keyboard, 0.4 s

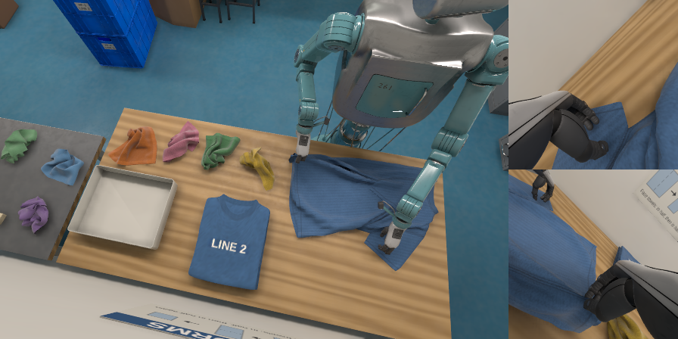R 195 1102 498, 0 100 1, -20 0 -98, 0, tips 15 43 122, 21 56 124, 4 57 124. L 527 1186 144, 1 100 0, 20 0 98, 31, tips 15 -24 124, 21 -70 125, 4 -70 125. Base. Camera 1982, -1 93 37, 100 1 0

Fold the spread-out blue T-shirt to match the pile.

L> f5 thumb 1 0 1 index 0 -1 1 middle 1 -2 1
